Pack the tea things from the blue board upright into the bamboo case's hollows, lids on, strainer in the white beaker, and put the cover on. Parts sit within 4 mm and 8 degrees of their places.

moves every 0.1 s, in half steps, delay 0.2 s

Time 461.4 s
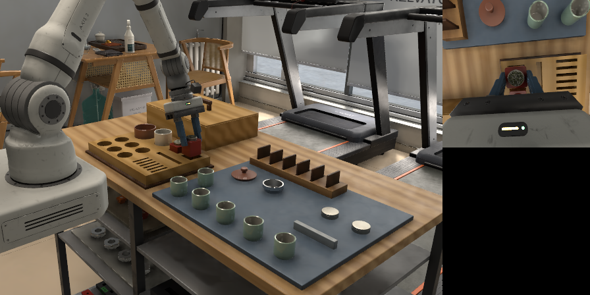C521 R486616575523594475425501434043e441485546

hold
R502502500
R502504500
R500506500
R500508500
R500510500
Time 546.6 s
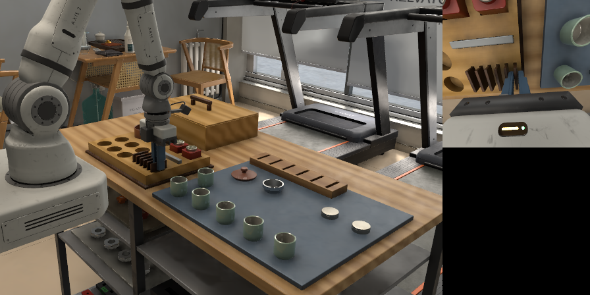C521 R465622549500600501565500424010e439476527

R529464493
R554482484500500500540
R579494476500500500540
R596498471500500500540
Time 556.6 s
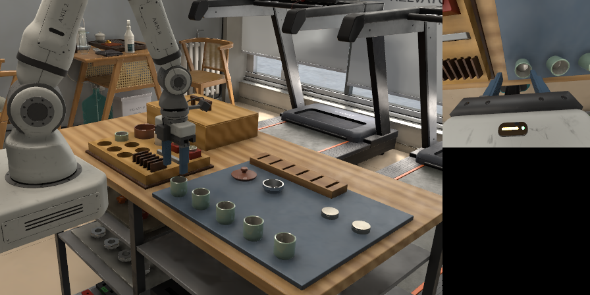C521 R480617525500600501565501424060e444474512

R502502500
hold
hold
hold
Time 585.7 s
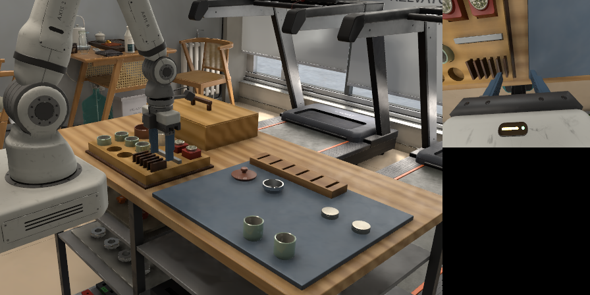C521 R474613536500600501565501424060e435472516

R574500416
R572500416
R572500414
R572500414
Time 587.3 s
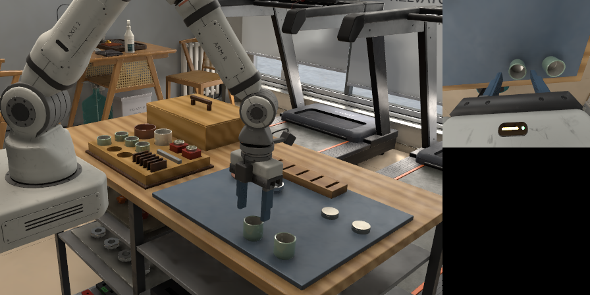C521 R525618473500600500565500424060e467487485

hold
hold
R500508500
R500520502502500500492
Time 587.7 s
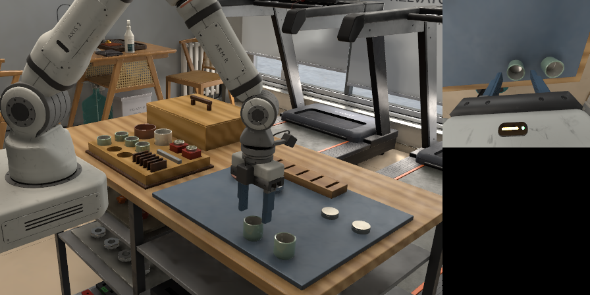C521 R525618474500600500565500424060e468488486

R500530502
R500532500
R498524500
R500514500
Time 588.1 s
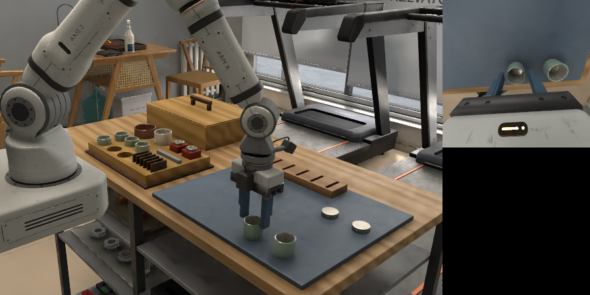C521 R525624474500600501565500424052e471491485

hold
R500502500
hold
hold
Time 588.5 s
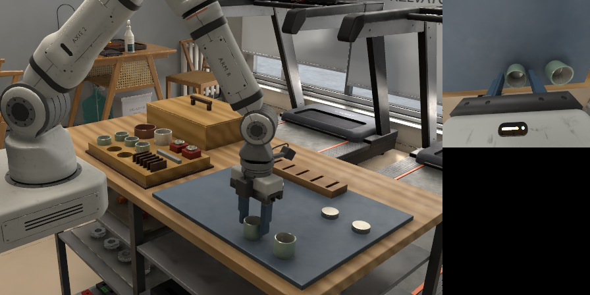C521 R525626474500600501565500424052e472492484

R500500500500500500487
hold
hold
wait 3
R500498500500500500495
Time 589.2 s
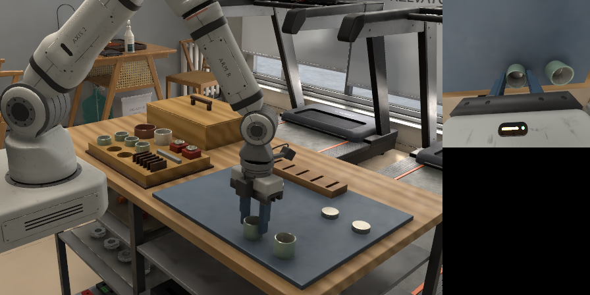C521 R525625474500600501565500424043e472492484

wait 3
R498482500
R496464503
R485446517
R472440535
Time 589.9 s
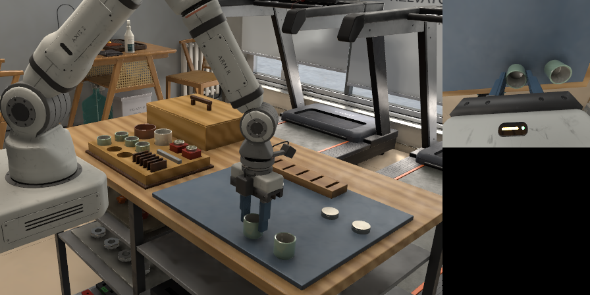C521 R525622474500600501565500424043e470489485

R456446559
R442462575
R434476583
R432484585
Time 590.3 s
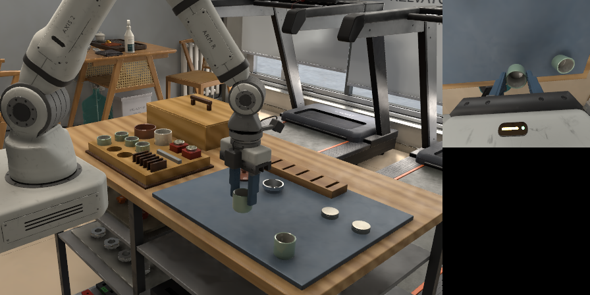C521 R514610488501600500565500424043e458480492

R430492586
R432498585
R430500586
R430500586
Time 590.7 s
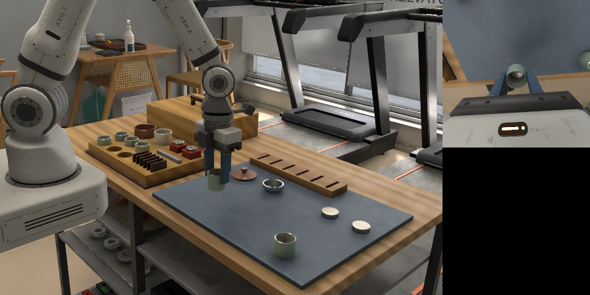C521 R501609504501600500565500424043e447475501

R430500586
R430500586
R428500586
R428500584
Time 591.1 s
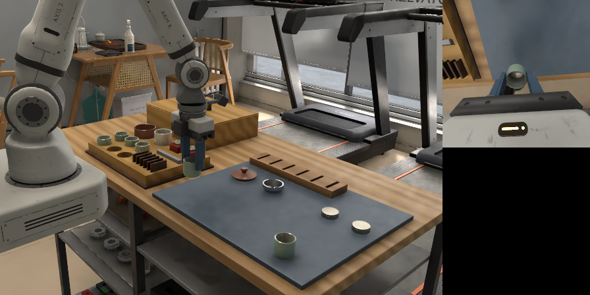C521 R484609525501600500565500424043e439472508

R428500584500500502500
R428500584
R426500584
R426500584
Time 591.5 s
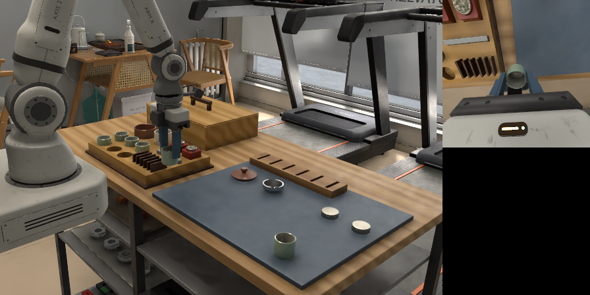C521 R468609543500600500565500424043e431470515

R425500582
R425500582
R425500582
R426502584
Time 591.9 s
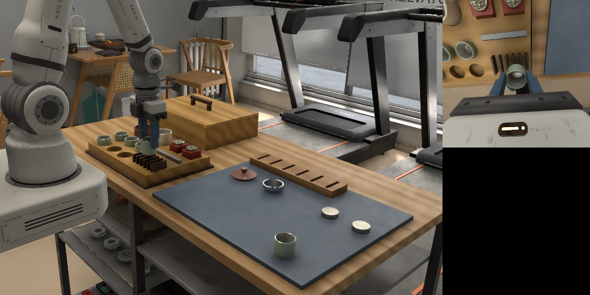C521 R452609560500600500565500424043e425470522

R425504582
R425508582
R425516578
R430526573
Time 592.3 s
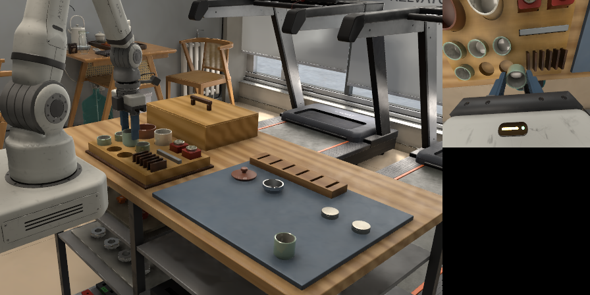C521 R438610576500600500565500424043e419472531

R451534555
R471536534
R487524517
R495510507
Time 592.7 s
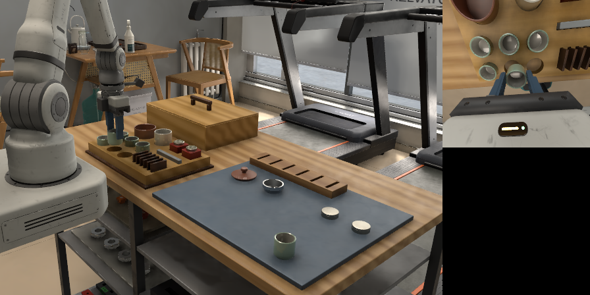C521 R427616587500600500565500424043e416477543

hold
hold
hold
R502504500
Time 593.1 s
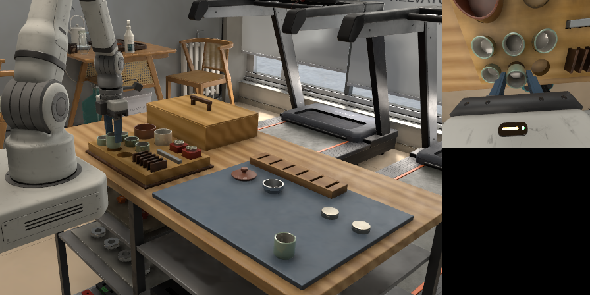C521 R426618588500600501565501424043e416478544

R502508502
R500514502
R500520500
R500522498
R500522500
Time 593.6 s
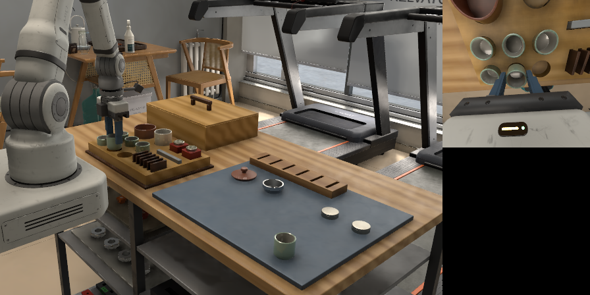C521 R427620588500600501565501424043e417479547

R500516500
R500510500
R500504500
hold
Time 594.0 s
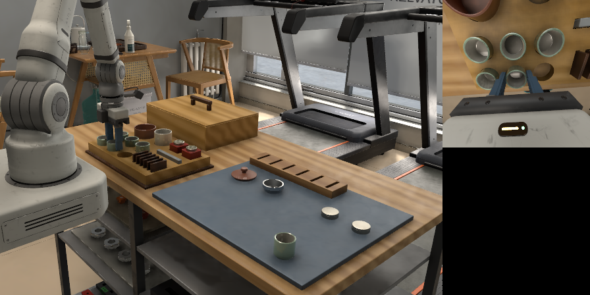C521 R427625588500600500565501424043e418481551

hold
R500500500500500500510
R500500500500500500507
hold
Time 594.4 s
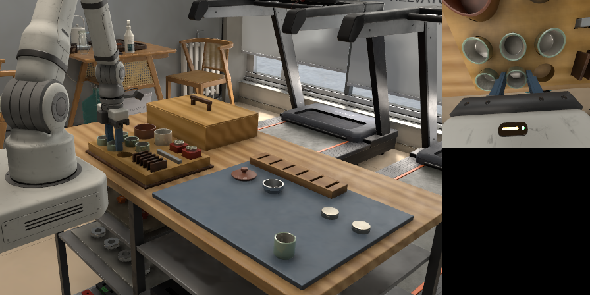C521 R427625588500600501565501424048e418481551

hold
hold
hold
hold
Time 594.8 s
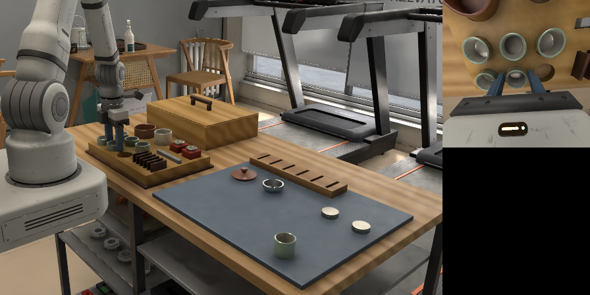C521 R427625588500600501565501424050e418482551

hold
R500482500
R500464500
R500452498
R503452495
R517464481
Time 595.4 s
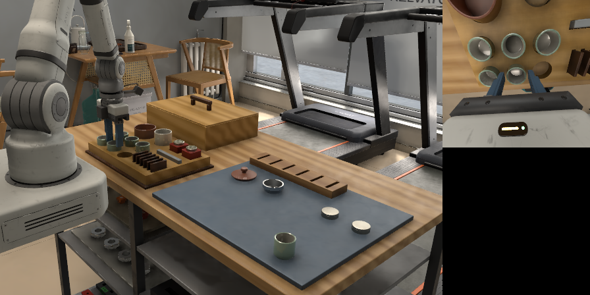C521 R427618588500600501565501424050e417478545

R536480463500500500510
R555490443
R567496429
R571498422
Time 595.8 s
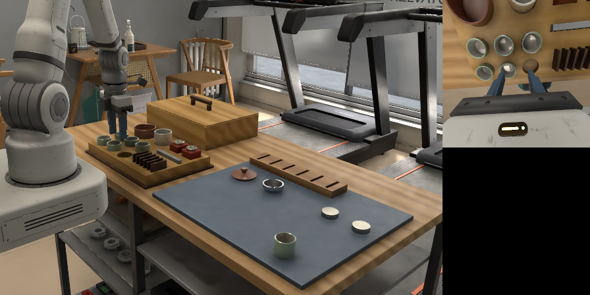C521 R434613581500600501565501424053e419474536

R573498422
R573500422
R575500420
R575500420
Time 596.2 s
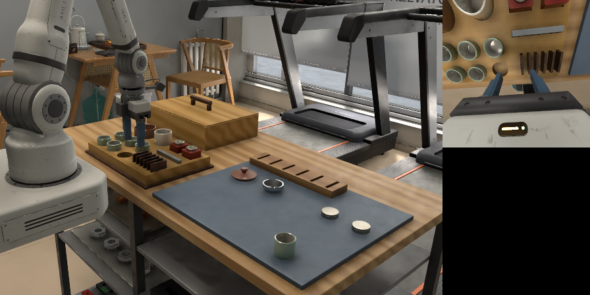C521 R451613562499600501565501424060e425472527

R573500420
R573500420
R573500420
R573500418
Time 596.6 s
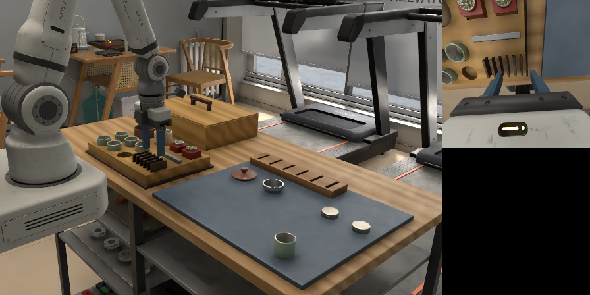C521 R465613547499600501565501424060e432471519

R573500418
R573500420
R573502418
R573500418
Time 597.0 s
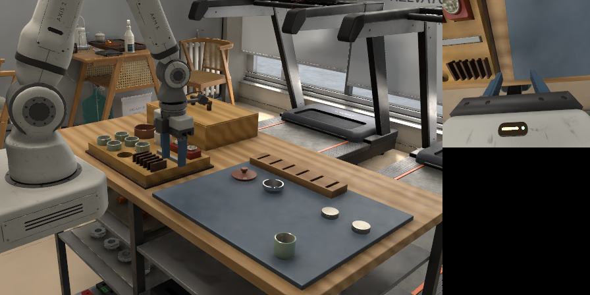C521 R483613527500600501565501424060e440472512

R571500418
R571500418
R572500416
R572502416
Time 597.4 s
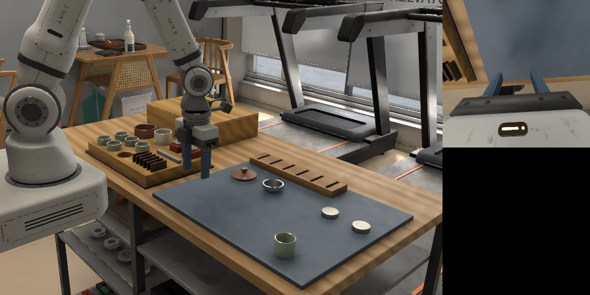C521 R498612509500600501565501424060e448475504

R570502416
R570500416
R570500416
R568500417
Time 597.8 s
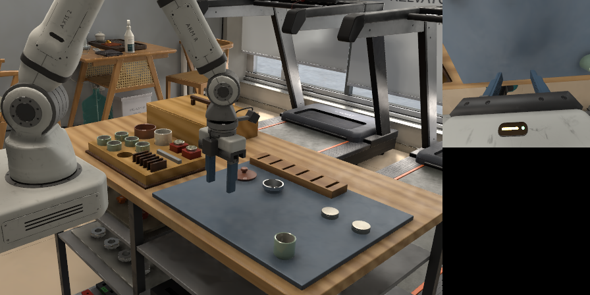C521 R513612491500600501565501424060e456479496

R568502417
R568502415
R566504415
R565508417
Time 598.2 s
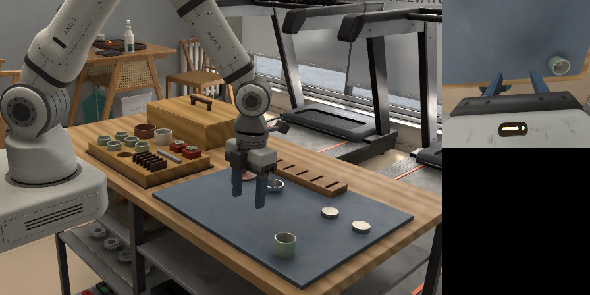C521 R527613473500600501565501424060e465485487

R562514424
R547520443
R530524462
R515516481
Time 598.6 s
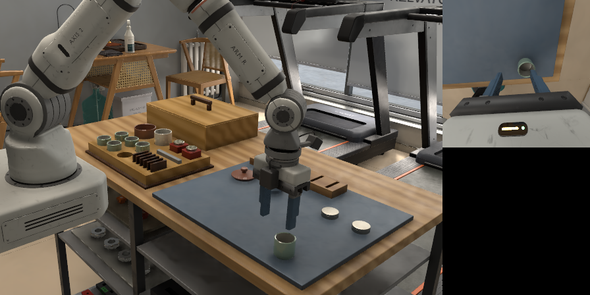C521 R538616459500600501565501424060e473494478

R505506495
hold
hold
R500500500
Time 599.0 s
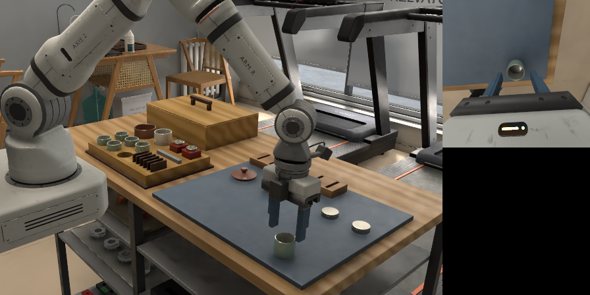C521 R540618457500600500565500424060e475496477

hold
R500502500
R500508500
R500518500500500500492
R500528500
R500532500
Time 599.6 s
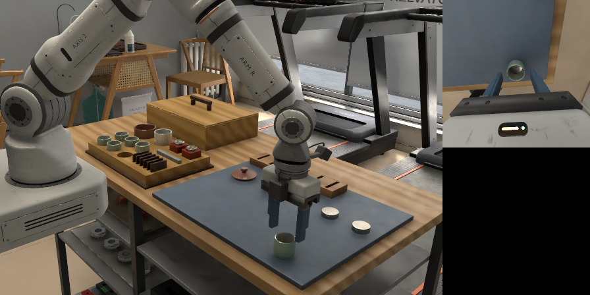C521 R540619457500600500565500424060e476497476

R500526500
R498514500
R500504500
hold
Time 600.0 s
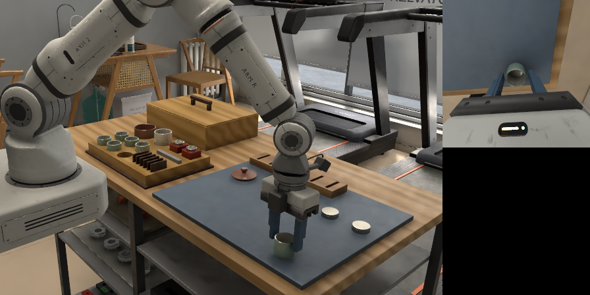C521 R540625457500600500565500424052e478500476

R500500500
hold
R500500500500500500487
hold
hold
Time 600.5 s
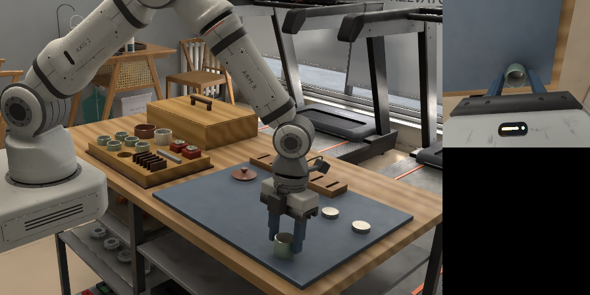C521 R540625457500600500565500424052e479500476

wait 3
R500500500500500500495
hold
hold
R498482502
R497462505
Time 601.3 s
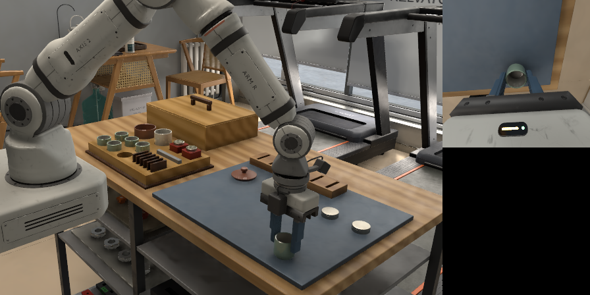C521 R540625457500600500565500424043e479500476

R489444516
R475438531
R459444554
R446456573
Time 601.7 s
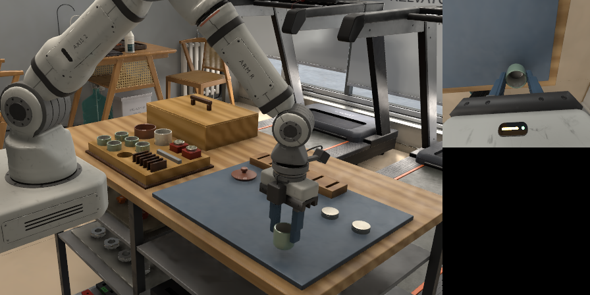C521 R538617459500600500565500424043e472493479

R437470582
R436482585
R434490585
R434494585
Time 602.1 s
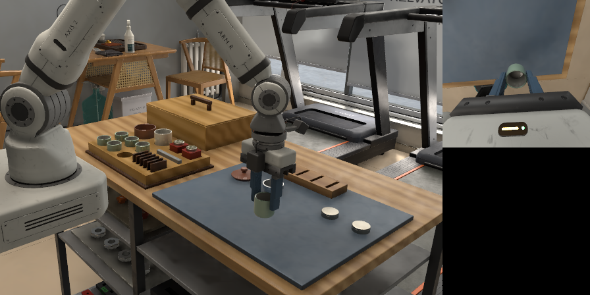C521 R526608475500600500565500424043e461483488

R434498585
R432500585
R432500585
R432500583
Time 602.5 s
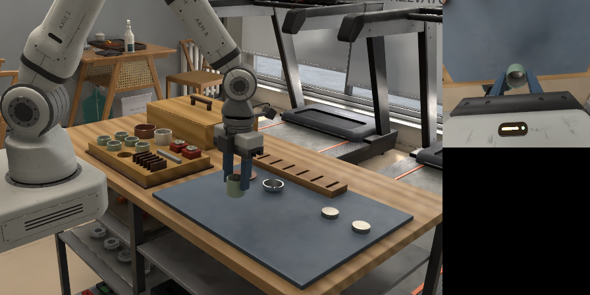C521 R510608496500600500565500424043e452477497

R432500583
R432498583
R429498582
R429500582
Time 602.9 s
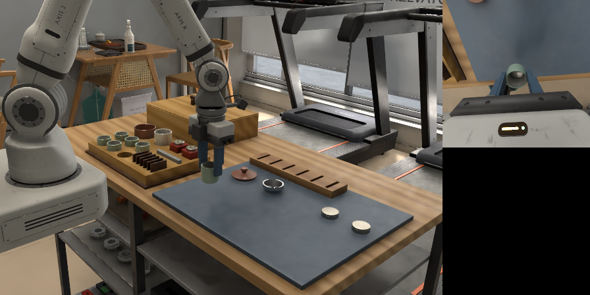C521 R497608512500600500565500424043e443473505

R429500582
R429500580
R427500580
R427500580
